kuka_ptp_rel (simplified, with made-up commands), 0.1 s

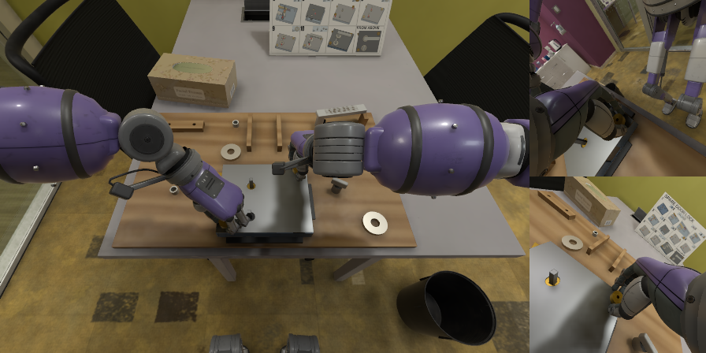R joints 99 41 -97 121 28 -75 85, 475 -76 794, 0 0 -100, 100 10 0, 27, tips 15 26 125, 24 68 125, 6 68 125, -10 42 57. L joints 108 51 -105 117 104 -49 -61, 346 83 794, 1 1 -100, 42 91 1, 19, tips 16 -31 124, 24 -64 126, 6 -66 126, -10 -40 63. Torso joints 380. Base. Head 0 58. Camera 170 0 1245, 53 0 -85, 0 -100 0

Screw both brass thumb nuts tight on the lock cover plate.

R: PTP_REL {A1 2.07, A2 2.16, A3 -1.93, A4 -1.45, A5 4.61, A6 9.61, A7 -12.37}
R: GRIP(32.7)
R: SET_ring({ring_x 0.0, ring_y 0.0, ring_z 1.2})
L: PTP_REL {A1 -0.20, A2 -3.74, A3 0.91, A4 -3.56, A5 2.33, A6 -7.01, A7 -9.06}
L: GRIP(3.8)
L: SET_ring({ring_x 0.0, ring_y -0.1, ring_z -2.3})
